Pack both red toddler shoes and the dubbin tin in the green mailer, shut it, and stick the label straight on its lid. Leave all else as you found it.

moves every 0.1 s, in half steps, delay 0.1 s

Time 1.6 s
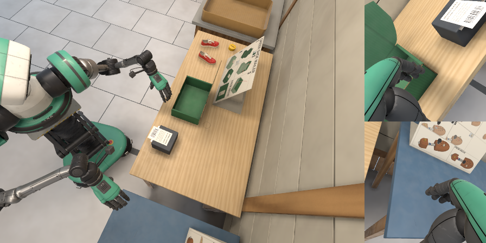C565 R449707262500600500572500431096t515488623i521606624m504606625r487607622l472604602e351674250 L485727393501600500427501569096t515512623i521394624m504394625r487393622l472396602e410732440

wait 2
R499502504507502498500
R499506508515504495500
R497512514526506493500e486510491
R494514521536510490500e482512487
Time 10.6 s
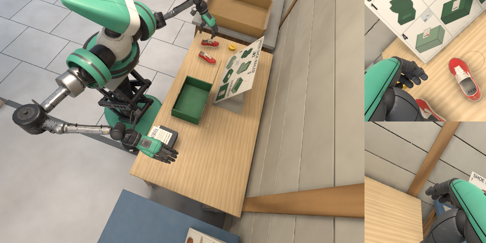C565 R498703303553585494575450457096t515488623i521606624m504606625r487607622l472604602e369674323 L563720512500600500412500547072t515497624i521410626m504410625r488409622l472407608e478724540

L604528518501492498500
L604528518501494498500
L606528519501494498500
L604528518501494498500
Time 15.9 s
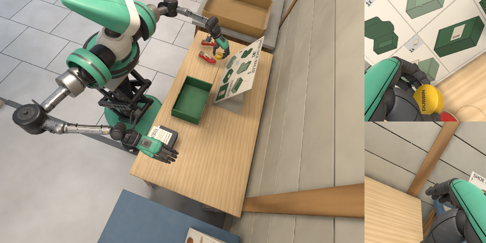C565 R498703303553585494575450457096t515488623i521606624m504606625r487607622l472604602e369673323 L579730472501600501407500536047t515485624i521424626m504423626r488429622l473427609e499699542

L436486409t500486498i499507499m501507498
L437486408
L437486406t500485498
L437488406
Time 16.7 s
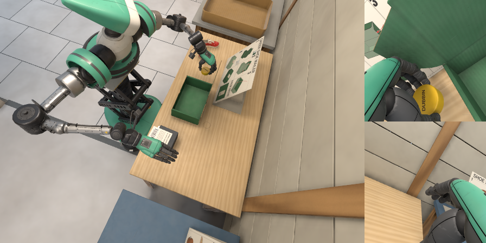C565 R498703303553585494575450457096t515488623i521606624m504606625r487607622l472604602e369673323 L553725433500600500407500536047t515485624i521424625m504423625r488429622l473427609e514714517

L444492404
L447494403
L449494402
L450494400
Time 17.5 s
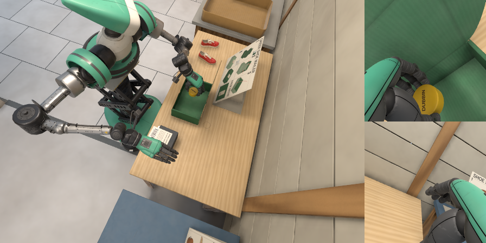C565 R498703303553585494575450457096t515488623i521606624m504606625r487607622l472604602e369674323 L533723391500600500407500536047t515485624i521424625m504423625r488429622l473427609e520718473

L472500417e490486424
L481500437
L491500467
hold
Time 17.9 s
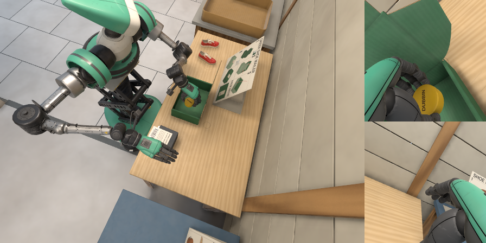C565 R498703303553585494575450457096t515488623i521606624m504606625r487607622l472604602e369674323 L529723378500600500407500536047t515485624i521424625m504423625r488429622l473427609e518716461

L499500502
hold
hold
hold
L500520500
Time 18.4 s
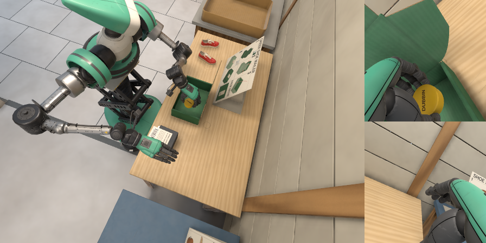C565 R498703303553585494575450457096t515488623i521606624m504606625r487607622l472604602e369674323 L529724378500600500407500536047t515485624i521424625m504423625r488429622l473427609e518716461

L503542499
L502562501
L500570500
L500576500
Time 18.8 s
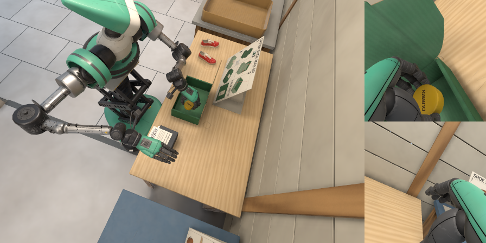C565 R498703303553585494575450457096t515488623i521606624m504606625r487607622l472604602e369674323 L529733378500600500407500536047t515485624i521424625m504423625r488429622l473427609e517721464

L500576500
L499562502e493518519
L497546501
L499534502
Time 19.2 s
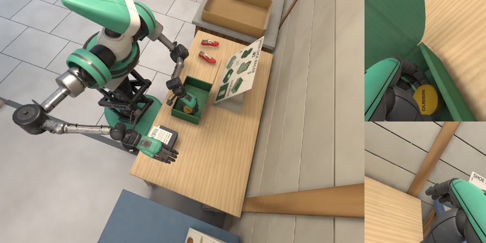C565 R498703303553585494575450457096t515488623i521606624m504606625r487607622l472604602e369674323 L529747377500600500407500536047t515485624i521424625m504423625r488429622l473427609e515725468

L500530500t501489499i499506499m500506498
L500516500t500496500i500502500m500502500
Lt500501500i500499500m500499500r500499500l500499500
Lt500501500i500498500m500498500r500498500l500498500
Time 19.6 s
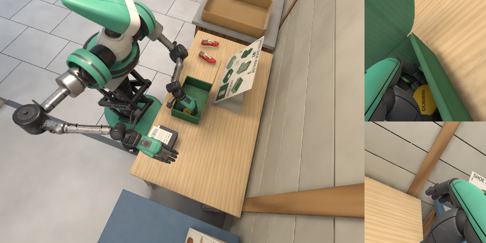C565 R498703303553585494575450457096t515488623i521606624m504606625r487607622l472604602e369674323 L529752377500600500407500536048t515486625i521424626m504423625r488429622l473427609e514727469

Lt500501500i500498500m500498500r500497500l500497500
Lt500502500i500498500m500498500r500497500l500497500
Lt500505500i500494500m500495500r500493500l500493500
Lt500506500i500492500m500494500r500487500l501490500
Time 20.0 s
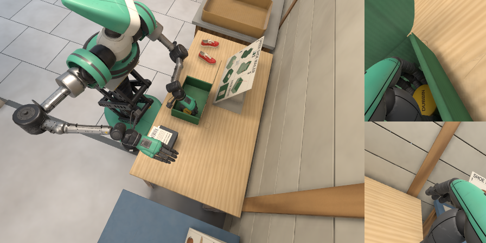C565 R498703303553585494575450457096t515488623i521606624m504606625r487607622l472604602e369674323 L529752377500600500407500536054t515489625i521420626m504419625r488425622l473423609e514727469

Lt500504500
Ll500495500
L500480500l500497500
L500456500l499497500
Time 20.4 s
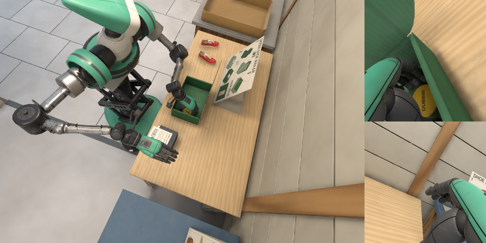C565 R498703303553585494575450457096t515488623i521606624m504606625r487607622l472604602e369674323 L529752377500600500407500536064t515493625i521414626m504415625r488414622l473414609e514727469

L500430500
L500418500t500499500
L503410503500502500500e519462479
L503412510502504501500m500501500r500501500l500499500
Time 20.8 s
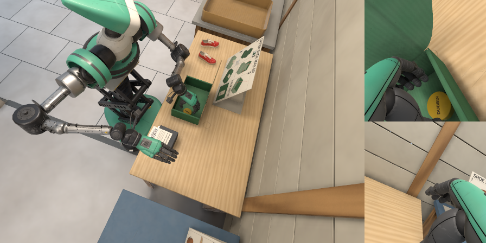C565 R498703303553585494575450457096t515488623i521606624m504606625r487607622l472604602e369674323 L529735378500600500407500536063t515492625i521414626m504414625r488414622l472411609e517721465

L508428531502514501500t500495500i500504500m500504500r500505500l500503500
L512454558500526500500l500503500
L522480579500534500500t499500500i500499500m500501500r500503500l500502499
L523496586499538502500t500494500i500503500m500502500l500500499
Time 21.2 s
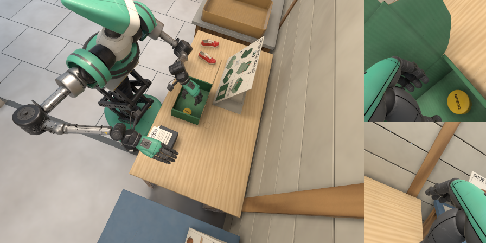C565 R498703303553585494575450457096t515488623i521606624m504606625r487607622l472604602e369674323 L532724388501600500414500551057t515489625i521417626m504418625r488418622l473416611e521718474

L522504588499538502500t500501500i500500499m500501500l500497499
L522506588499538502500t500494500i500504500m500502500l500500499
L523504586500538500500t500501500i500501500m501500500
L525504586500538500500l500501500
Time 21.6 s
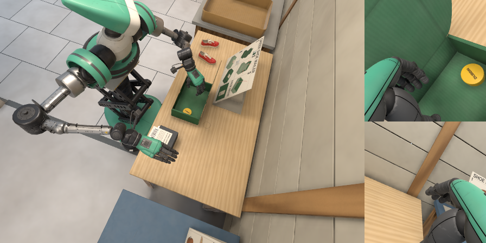C565 R498703303553585494575450457096t515488623i521606624m504606625r487607622l472604602e369674323 L537725406500600500431500573052t515486625i521419625m504419625r488418622l473416609e519719498

L525504586500538500500l499500500
L525506586501538503500e470466608
L525506586501538503500m499500500l500501500
L526506589499536502500
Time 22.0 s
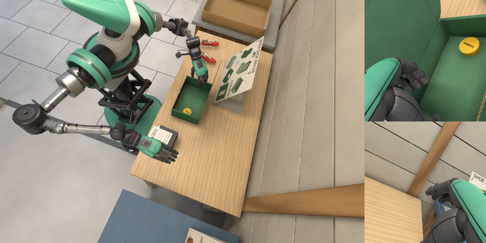C565 R498703303553585494575450457096t515488623i521606624m504606625r487607622l472604602e369673323 L542726424500600500454500589054t515487625i521419625m505419625r488418622l472416609e513712521

L526506589500538500500
L528506590500538500500
L528508590499538502500
L528506590499538502500
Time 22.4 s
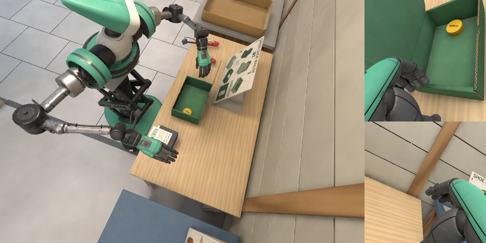C565 R498703303553585494575450457096t515488623i521606624m504606625r487607622l472604602e369673323 L547728443500600500480500598054t515487625i521419625m504419625r488418622l472416609e505701537

L526506589500538500500e475464531
L526506589500538500500e480486520
L526508591502538501500
L527506592502540501500
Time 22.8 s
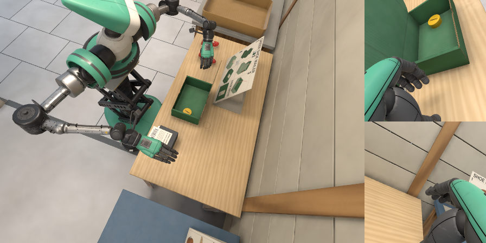C565 R498703303553585494575450457096t515488623i521606624m504606625r487607622l472604602e369674323 L553729461500600500507500600054t515487625i521419625m504419625r488418622l472416609e500697542

L526508591502540501500
L525508593502540501500
L525510593502538501500
L526510591502538501500
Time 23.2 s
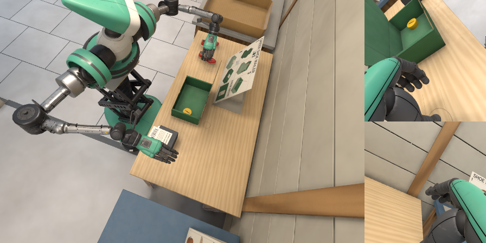C565 R498703303553585494575450457096t515488623i521606624m504606625r487607622l472604602e369674323 L559730480501600499534500594054t515487625i521419625m504419625r488418622l472416609e500697542

L523508579502534501500
L516506564502528501500
L509504538502518501500
L503502516
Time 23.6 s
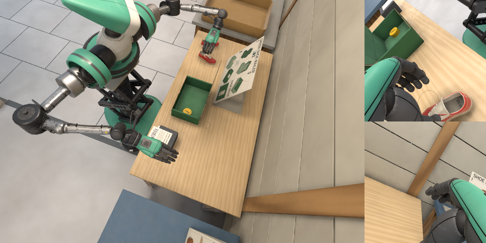C565 R498703303553585494575450457096t515488623i521606624m504606625r487607622l472604602e369674323 L563731493501600499551501586054t515487625i521419625m504419625r488418622l472416609e502697540

hold
hold
L498518499502502501500
L496538499502504501500e498506499
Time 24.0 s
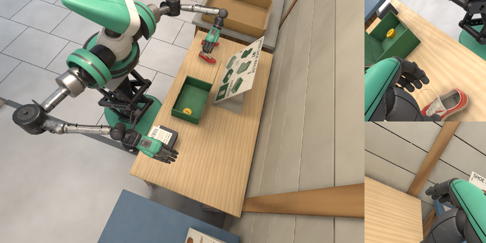C565 R498703303553585494575450457096t515488623i521606624m504606625r487607622l472604602e369674323 L563732494500600500553500585054t515487625i521419625m504419625r488418622l472416609e502697540

L496550499
L496550499500504500500
L496548499
L498542499t500497500i500503500m500503500r500503500l500502500
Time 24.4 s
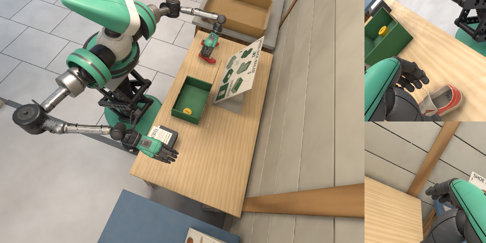C565 R498703303553585494575450457096t515488623i521606624m504606625r487607622l472604602e369673323 L562742493500600500555500584054t515487625i521419625m504419625r488418622l472416609e502699540

L500536500t500492500i500508500m500509500r500508500l500508500
L500532500t500488500i500512500m500512500r500512500l500511500
L500520500t500489500i500512500m500512500r500512500l500511500
Lt500490500i500505500m500506500r500505500l500509500
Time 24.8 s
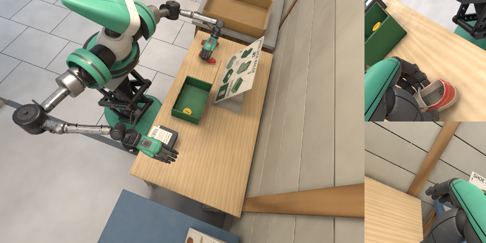C565 R498703303553585494575450457096t515488623i521606624m504606625r487607622l472604602e369673323 L562749493500600500555500584033t515478625i521430626m504429626r488430622l472427609e501703539

Lt500500499i500501500m500501500r500506500
Lt501491498i500504499m500503499r500502499l500504500
Lt501482495i499509498m501505498r500503499
Lt502476493i499512497m501506498r500503499
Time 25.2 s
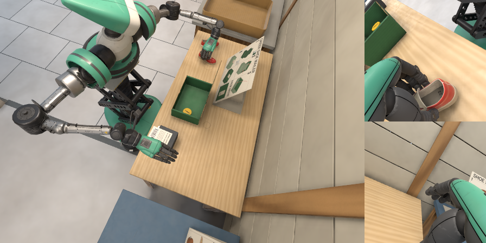C565 R498703303553585494575450457096t515488623i521606624m504606625r487607622l472604602e369673323 L562749493500600500555500584031t516477624i521432625m504431626r487432622l472434609e501703539

Lr500502500
Lt501477494i500513497m500508498l500502500
Lt500479494r500503499
Li500513496
L500496500
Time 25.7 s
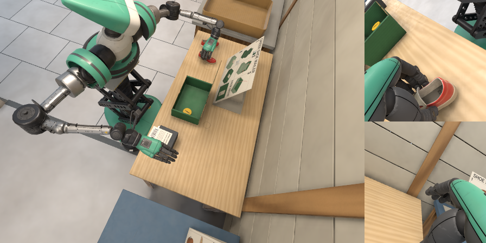C565 R498703303553585494575450457096t515488623i521606624m504606625r487607622l472604602e369673323 L562749493500600500555500584028t516474624i521432626m504432625r487433622l472436609e501703539

L500476500
L501452498
L497436490
L493434478
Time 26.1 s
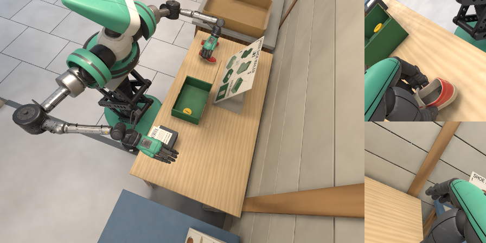C565 R498703303553585494575450457096t515488623i521606624m504606625r487607622l472604602e369673323 L562743493500600500555500584027t516474624i521433625m504432626r487433621l472436609e502700539

L483444449500496500500
L474460417500492500500e507502494
L465470399500492500500e511508489
L462474396498492499500
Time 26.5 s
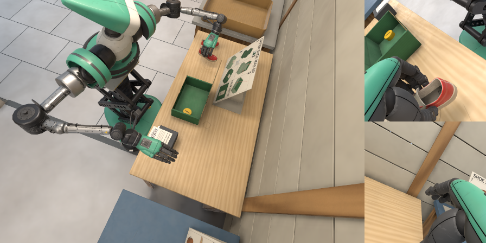C565 R498703303553585494575450457096t515488623i521606624m504606625r487607622l472604602e369674323 L558733480500600501552499585027t516474624i521433625m504432626r487433621l472436609e504700538

L458476396497492501500
L455478398497492501500
L455480398498492499500
L455480398500492500500
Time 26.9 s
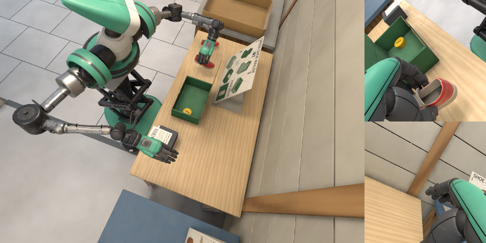C565 R498703303553585494575450457096t515488623i521606624m504606625r487607622l472604602e369674323 L549728459500600501547500588027t516474624i521433625m504432626r487433621l472436609e508705532

L456482396500494500500
L456484396498494499500t499480494m500507497r501502500
L459486395498492499500
L460486395498492499500
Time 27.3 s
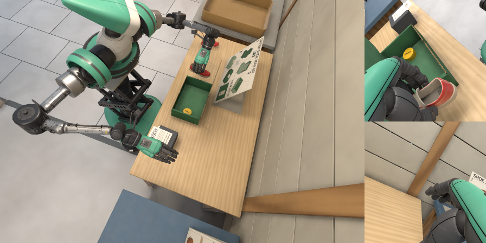C565 R498703303553585494575450457096t515488623i521606624m504606625r487607622l472604602e369674323 L540725438500600501543499591027t515474624i521433625m504432625r488433622l472436609e514712520

L463488394498494499500
L468492392498494499500
L475496390498494499500
L480498394498494499500
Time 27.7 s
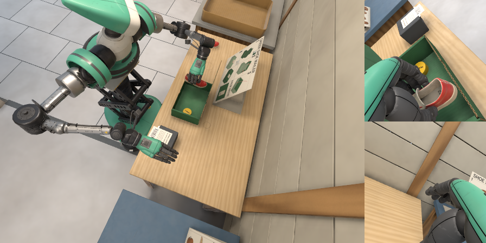C565 R498703303553585494575450457096t515488623i521606624m504606625r487607622l472604602e369674323 L533723415500600501538500592027t515474624i521433625m504432625r488433622l472436609e520715502

L486500411498494499500
L493502433
L498502465
L500500489
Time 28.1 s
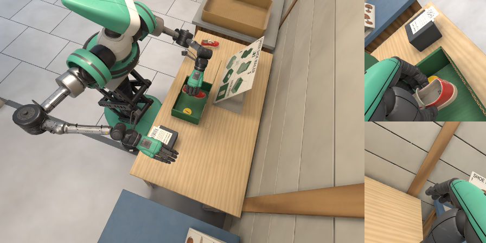C565 R498703303553585494575450457096t515488623i521606624m504606625r487607622l472604602e369674323 L531724398499600500535500594027t515474624i521433625m504432625r488433622l472436609e522716489

hold
hold
hold
hold
